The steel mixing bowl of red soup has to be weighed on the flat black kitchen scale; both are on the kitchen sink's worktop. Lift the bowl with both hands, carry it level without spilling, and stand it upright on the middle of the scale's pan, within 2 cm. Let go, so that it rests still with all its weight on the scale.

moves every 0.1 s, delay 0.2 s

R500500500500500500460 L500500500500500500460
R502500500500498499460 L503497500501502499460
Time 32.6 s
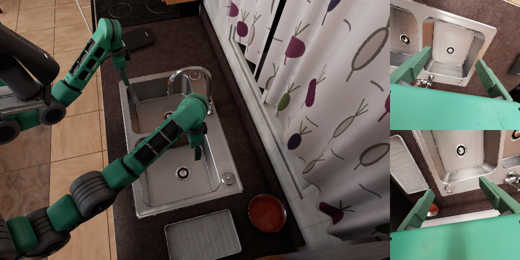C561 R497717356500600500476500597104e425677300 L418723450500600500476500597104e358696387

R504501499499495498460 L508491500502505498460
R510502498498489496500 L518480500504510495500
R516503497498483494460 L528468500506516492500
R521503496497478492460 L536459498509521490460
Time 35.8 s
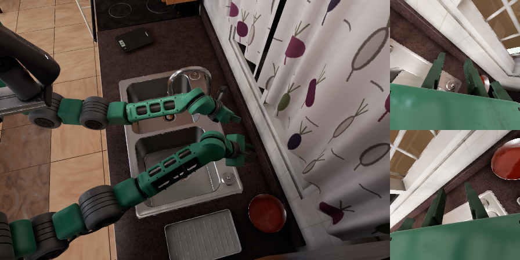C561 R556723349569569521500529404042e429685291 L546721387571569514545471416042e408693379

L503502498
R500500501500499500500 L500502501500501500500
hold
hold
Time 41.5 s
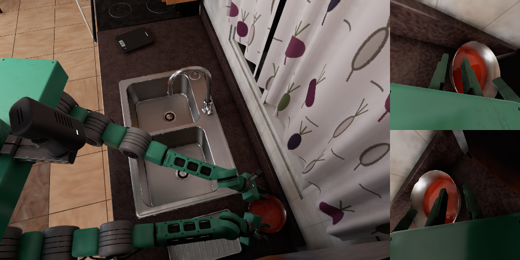C561 R574775284574568500474527407029e435713273 L577775321576564487508472404029e441715358

L501500500
hold
hold
hold
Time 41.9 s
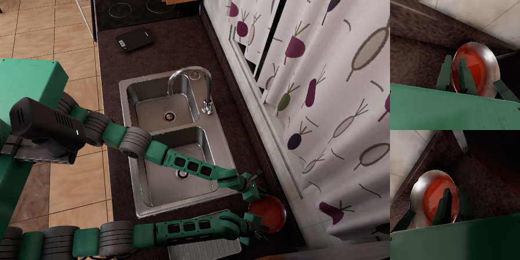C561 R574775284574568499474527407008e435713273 L577774321576564487508472404008e442714358

R500499502
hold
hold
hold
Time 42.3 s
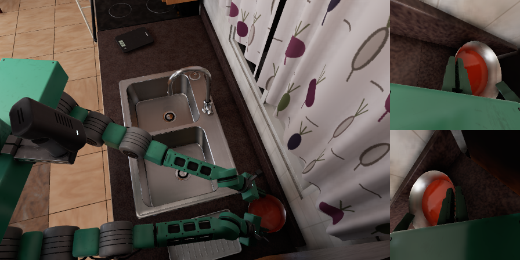C561 R574775284574568499473527408005e435713273 L577775321576564487507473404003e441714358

hold
R500495503 L500494499
R499490503e495508499 L500489499
R498481503e492516499 L499479499
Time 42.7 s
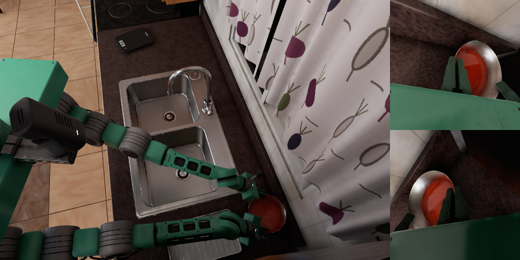C561 R574775284573568498473527408004e435713273 L577775321575565487507473404003e441715358

R495474503 L496472500e490512502
R485469504 L487467500
R474469504 L476468501e475536505
R462476505 L464474502
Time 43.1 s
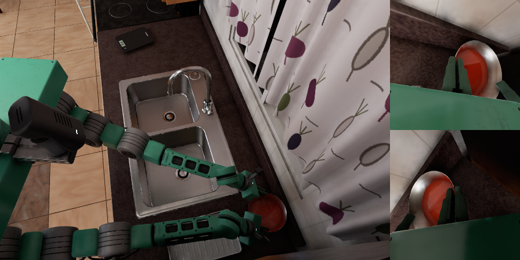C561 R571766284573568498473527408004e431719273 L574766321575565487507473404003e437720359

R455482506 L457480503
R452487506 L454486503
R453491506 L455491503
R459495505 L461494502
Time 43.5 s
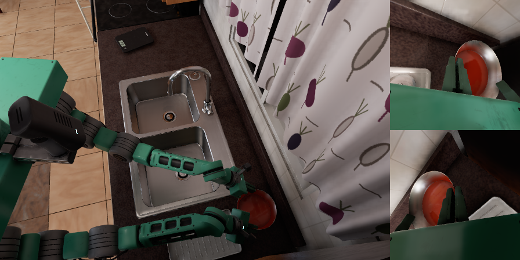C561 R555759285573568498473527408004e417733272 L558758323575564487507473404003e423735362

R466496504 L469495502
R476497504 L479496501
R485497503 L487497500
R492498503 L494497500
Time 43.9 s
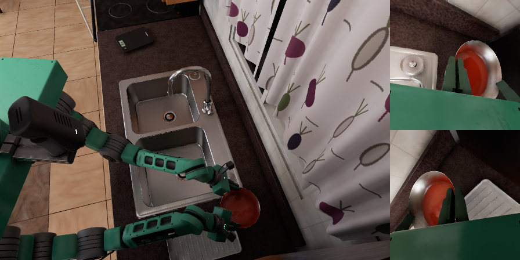C561 R541758286573568498473527408004e405741272 L544758324575564487507473404003e411742365

hold
hold
hold
B499501500
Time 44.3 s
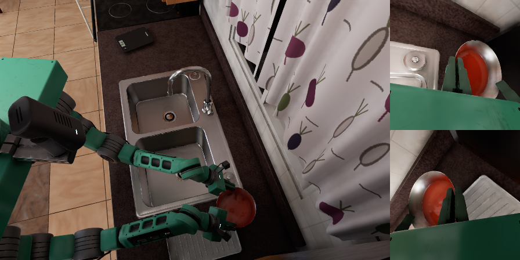C561 R539758287573568498473527408004e404742271 L542758324575565487507473404003e410743365

B496504500
B491508500
B486512499
B480517499
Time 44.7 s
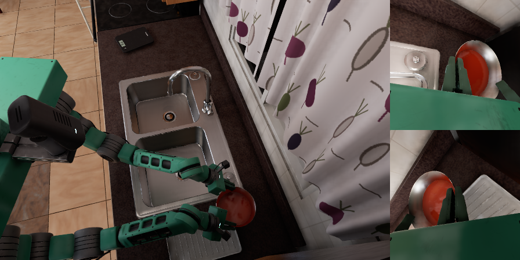C561 R538758288573568498473527408004e402742273 L541757326575564487507473404003e408743367

B476522499
B472526499
B467529498
B463532498
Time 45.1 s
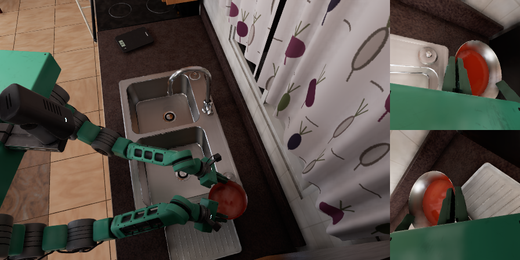C561 R528758297573568498472527408004e393742283 L531757335575565487507473404003e399743377

B459536498
B456539498
B454541498
B451544498
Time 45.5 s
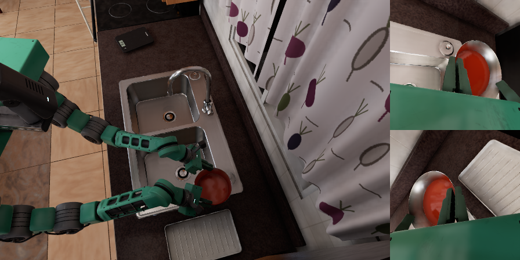C561 R512758313573568498472527408004e376742299 L515757351575565486506473404003e383743393

B450545497
B447547497
B447548497
B445549498
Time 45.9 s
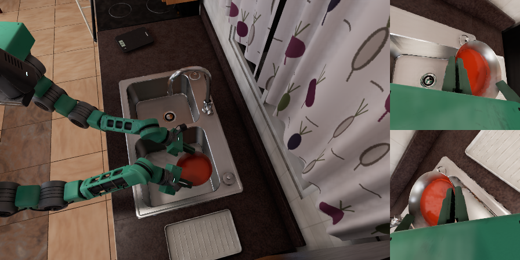C561 R492758333573568497471527408004e356742320 L495758371575565486505473404003e364743414

B446548498
B446548497
B447547497
B448546498
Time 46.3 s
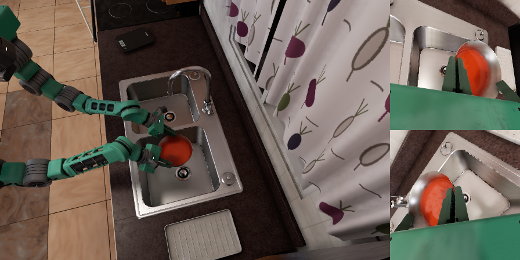C561 R470758355573568497470527408004e334742344 L474758393575565485504473404003e342743437

B450545498
B453542497
B455540497
B458537498
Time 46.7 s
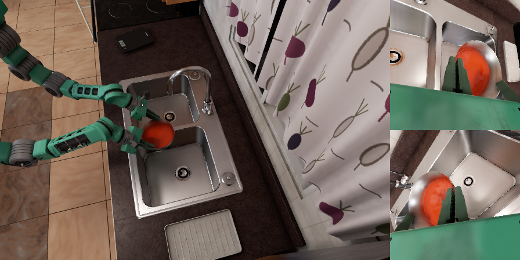C561 R450758376573568496470527409004e314742365 L454758413575565485504473404003e323743459

B461534499
B465531499
B469528498
B474524498
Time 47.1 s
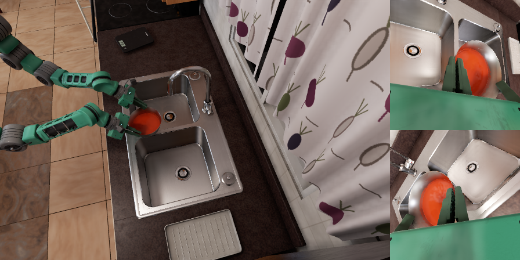C561 R434758392573568496469527409004e298742382 L438758430575565484503473404003e308743475

B479519499
B483515499
B488510499
B493506500
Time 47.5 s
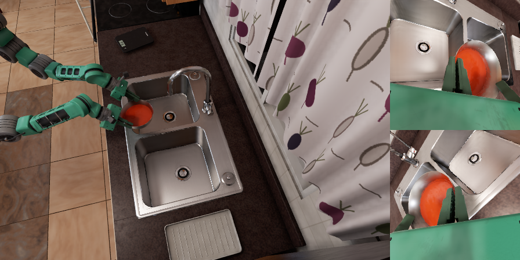C561 R425758401573568495469527409004e289742392 L430758439575565484503473404003e300743485

B498503502
B499508507
B498518515
B495530524
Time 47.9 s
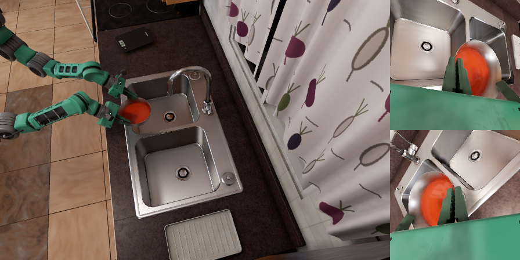C561 R424758404573568496470527409004e288742395 L429757442575564484504472404003e298743488

B493541533
B491549539
B490555545
B489560549
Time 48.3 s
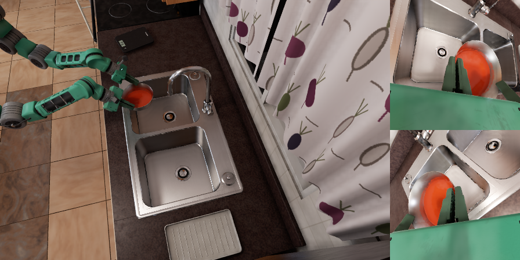C561 R426758438573568503478527406004e292742415 L427757476576565491512473405003e293743509

B488564553
B487565554
B487565553
B488563551
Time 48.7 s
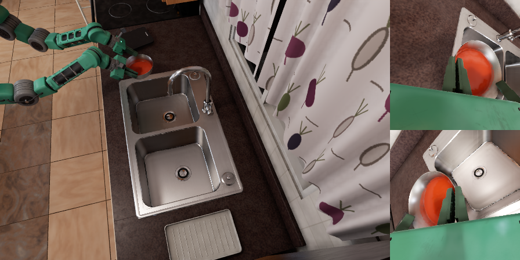C561 R423758493572568514493527404004e294742449 L418757531576565503527473408003e280743542

B489558547
B491552543
B492544537
B494535530
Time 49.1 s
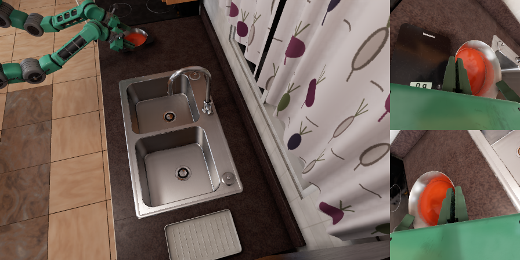C561 R412758544569568524507527404004e290742481 L401757580575565514540473413003e263743572

B496526521
B498514512
hold
hold
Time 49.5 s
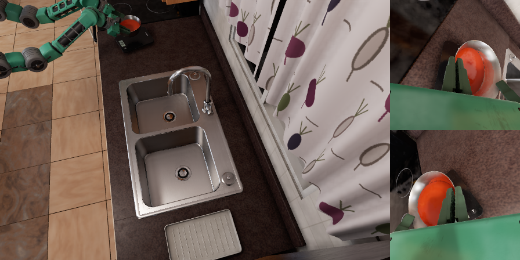C561 R404758567567568529513527405004e287742496 L391758602574565519546473416003e254743584

hold
hold
hold
hold
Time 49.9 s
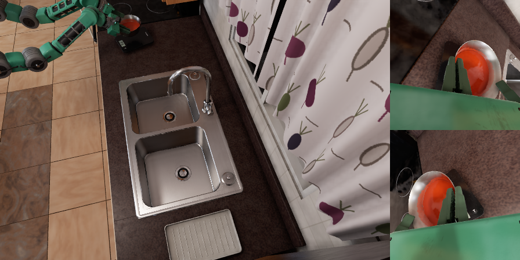C561 R404758566567568529514527405004e287742496 L391757601574565519546473416003e254743584

hold
R503501501500500500500 L503501501500500500500
R507502502 L507502502
R512505504 L512505504
